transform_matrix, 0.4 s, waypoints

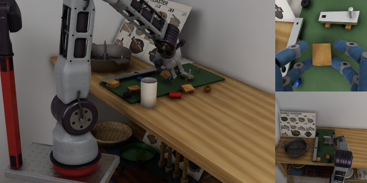R 734 -230 60, 68 9 -73, -35 -84 -43, 45, tips 18 -30 147, 18 31 146, -18 25 147, -18 -22 146. Camera -901 -531 656, 89 23 -38, 26 -97 2
matrix: 0.647 -0.348 0.678 0.734 -0.542 -0.835 0.089 -0.230 0.536 -0.426 -0.729 0.060; gripper: 0.045; thumb: 0.018 -0.030 0.147; index: 0.018 0.031 0.146; middle: -0.018 0.025 0.147; ring: -0.018 -0.022 0.146

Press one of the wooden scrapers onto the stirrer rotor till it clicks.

matrix: 0.413 -0.695 0.589 0.742 -0.909 -0.271 0.317 -0.220 -0.061 -0.666 -0.744 0.062; index: 0.018 0.030 0.146; middle: -0.018 0.006 0.141; ring: -0.018 -0.006 0.141
